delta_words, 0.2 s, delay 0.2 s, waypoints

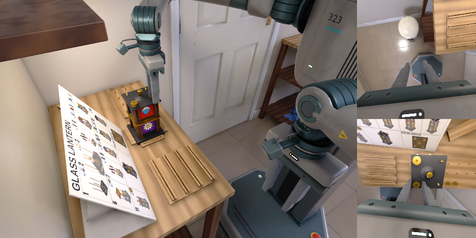R -90 443 627, 0 100 0, -39 0 92, 34. L 224 451 251, 0 100 0, -50 0 86, 46. Base. Camera 630, 0 66 75, 100 1 0

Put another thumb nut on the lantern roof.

R up 30 away 10 ccw 1 L right 0 tipleft 1 B500500500
